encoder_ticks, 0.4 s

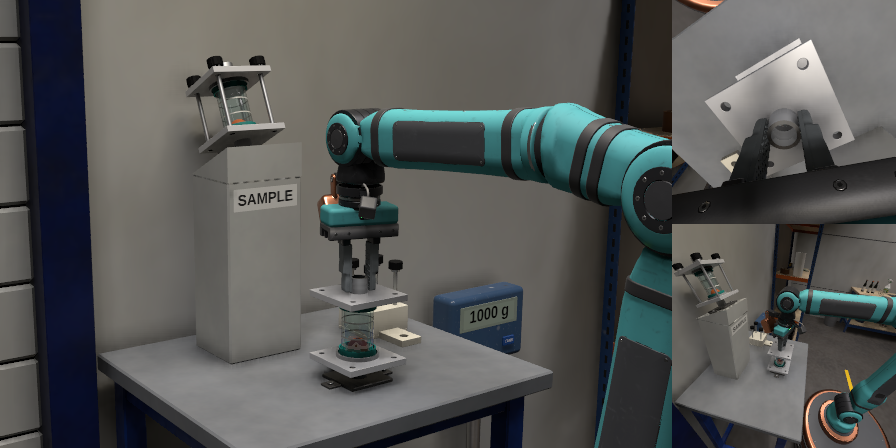R joints -23 -14 107 0 86 18, 480 181 157, 0 0 -100, -9 100 0, 28. Camera -888 584 529, 95 -25 -19, -26 -97 1
1783,1893,3265,2048,3031,2256,28

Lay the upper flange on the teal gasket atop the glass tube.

1783,1893,3267,2048,3031,2254,0
